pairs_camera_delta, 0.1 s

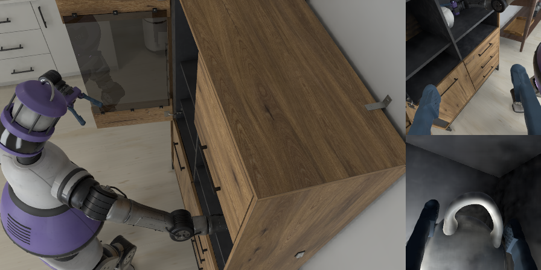R 260 174 1540, 16 -79 59, 2 60 80, 93. L -470 -92 1482, 75 64 19, -46 70 -55, 100. Camera 1417, 6 -57 -82

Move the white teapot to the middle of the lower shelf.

R: position x=+2 y=-7 z=+6 rotation rx=-0.1 ry=+0.0 rz=+0.1 | L: position x=+0 y=+0 z=+0
